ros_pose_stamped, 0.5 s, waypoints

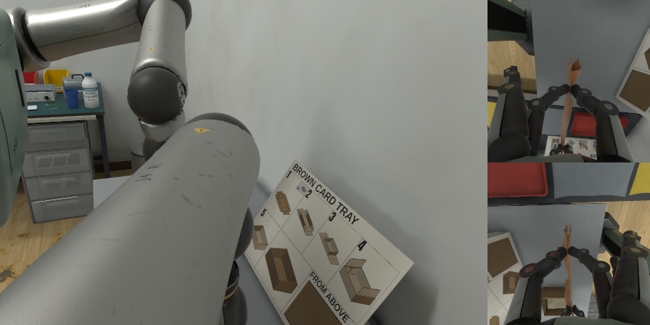R 333 -328 226, -2 0 -100, -100 -2 2, 0, tips 0 -12 145, 23 87 141, 0 6 147, -23 77 145. L 333 -139 225, -2 0 -100, 100 2 -2, 0, tips 0 11 145, 23 -84 143, 0 -5 147, -23 -89 140. Base. Camera 238 -583 670, 40 80 -45, 91 -41 8
right_pose: {position: {x: 0.3332, y: -0.3283, z: 0.2259}, orientation: {x: 0.715, y: -0.699, z: -0.007, w: 0.005}}
right_gripper: {position: 0.0000}
right_thumb: {thumb_x: 0.0000, thumb_y: -0.0116, thumb_z: 0.1453}
right_index: {index_x: 0.0230, index_y: 0.0868, index_z: 0.1414}
right_middle: {middle_x: 0.0000, middle_y: 0.0059, middle_z: 0.1474}
right_ring: {ring_x: -0.0230, ring_y: 0.0773, ring_z: 0.1449}
left_pose: {position: {x: 0.3331, y: -0.1389, z: 0.2249}, orientation: {x: -0.702, y: -0.713, z: 0.004, w: 0.007}}
left_gripper: {position: 0.0000}
left_thumb: {thumb_x: 0.0000, thumb_y: 0.0111, thumb_z: 0.1447}
left_index: {index_x: 0.0230, index_y: -0.0836, index_z: 0.1433}
left_middle: {middle_x: 0.0000, middle_y: -0.0053, middle_z: 0.1470}
left_ring: {ring_x: -0.0230, ring_y: -0.0887, ring_z: 0.1402}
base: {forward: 0.0000, left: 0.0000, turn_left: 0.000}

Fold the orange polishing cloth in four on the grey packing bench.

right_pose: {position: {x: 0.3328, y: -0.3280, z: 0.2262}, orientation: {x: 0.715, y: -0.699, z: -0.007, w: 0.006}}
right_thumb: {thumb_x: 0.0000, thumb_y: -0.0022, thumb_z: 0.1416}
right_index: {index_x: 0.0230, index_y: 0.0874, index_z: 0.1410}
right_middle: {middle_x: 0.0000, middle_y: -0.0082, middle_z: 0.1407}
right_ring: {ring_x: -0.0230, ring_y: 0.0782, ring_z: 0.1448}
left_pose: {position: {x: 0.3329, y: -0.1381, z: 0.2250}, orientation: {x: -0.702, y: -0.713, z: 0.004, w: 0.007}}
left_gripper: {position: 0.0003}
left_thumb: {thumb_x: 0.0000, thumb_y: 0.0037, thumb_z: 0.1417}
left_index: {index_x: 0.0230, index_y: -0.0885, index_z: 0.1397}
left_middle: {middle_x: 0.0000, middle_y: 0.0076, middle_z: 0.1409}
left_ring: {ring_x: -0.0230, ring_y: -0.0892, ring_z: 0.1397}
base: {forward: 0.0016, left: 0.1000, turn_left: -0.002}
